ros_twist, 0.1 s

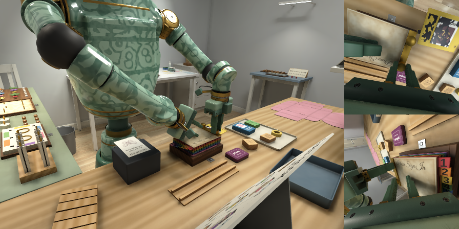R 392 134 896, -1 84 -54, -1 -54 -84, 25. L 426 205 893, 0 1 -100, -6 100 1, 21. Base. Camera 834 -365 1212, -71 60 -36, 64 77 3

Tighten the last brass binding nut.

right_twist: {linear: {x: 0.000, y: 0.000, z: 0.000}, angular: {x: 0.00, y: 0.00, z: 0.00}}
right_gripper: {position: 0.026}
left_twist: {linear: {x: 0.000, y: 0.000, z: 0.000}, angular: {x: -0.03, y: 0.06, z: -2.22}}
left_gripper: {position: 0.000}
cmd_vel: {linear: {x: 0.000, y: 0.000}, angular: {z: 0.00}}
